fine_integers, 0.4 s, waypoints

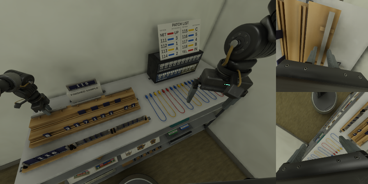R 350 -263 405, 0 0 -100, 30 95 0, 110. L 572 569 87, 0 0 -100, 94 34 0, 32. Camera 130 -5 709, 68 -4 -73, -6 -100 0
34972,-26305,40540,4717,31053,50,11000,57226,56890,8675,-18061,-25696,38,3202

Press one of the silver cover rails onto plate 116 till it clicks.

34957,-26321,40544,4716,31052,51,11000,57135,56829,8703,-18057,-25701,12,2
